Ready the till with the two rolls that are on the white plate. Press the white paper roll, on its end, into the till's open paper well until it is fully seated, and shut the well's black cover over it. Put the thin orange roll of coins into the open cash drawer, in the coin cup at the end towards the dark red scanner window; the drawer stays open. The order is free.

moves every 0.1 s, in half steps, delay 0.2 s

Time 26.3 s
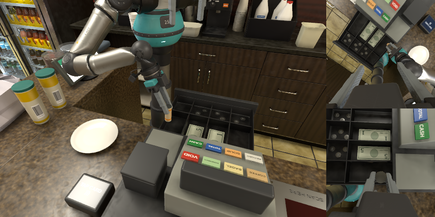C539 R509619391539591483459500409024e419583415 L517544398500600500409500458080e569501439

R602500521500490498500e594500457
R600502521500490500500e592490461
R600502519498490500500e594490472
R602502521498490498500e594484476
R600502521500490498500e593484484
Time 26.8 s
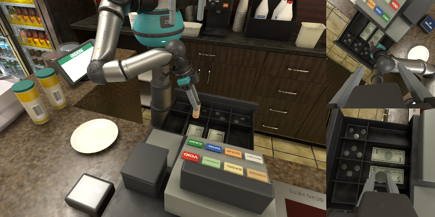C539 R538620397540591486468500405024e445585403 L517544398500600500409500458080e569501439

R598500519500490498500e593476486
R600502521500490498500e594474494
R596504518500492498500e590476505
R591508518500494498500e584472509
R585516517500496498500
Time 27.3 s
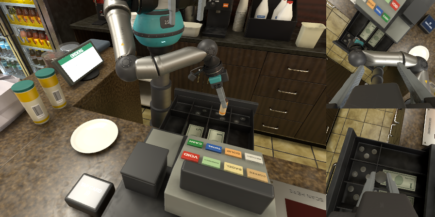C539 R566621403542590490477500403024e472580399 L517544398500600500409500458080e569501439

R577522514
R567524514500498498500e563488526
R557522511e556482521
R541516507
R526510505
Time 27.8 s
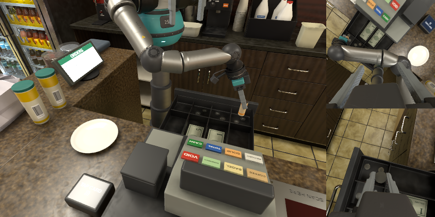C539 R587627407542590492480500402024e492574404 L517544398500600500409500458080e569501439

R512506502
hold
R500498500500500500500
hold
hold
hold
